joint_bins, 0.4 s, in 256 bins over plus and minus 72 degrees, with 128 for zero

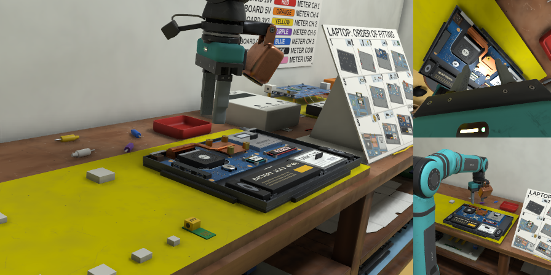R joints 10 -2 108 0 74 128, 618 -98 904, 0 0 -100, 66 -75 0, 56. Camera 317 675 1086, 36 -90 -27, -91 -39 10

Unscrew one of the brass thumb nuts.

130 129 129 128 126 171 130
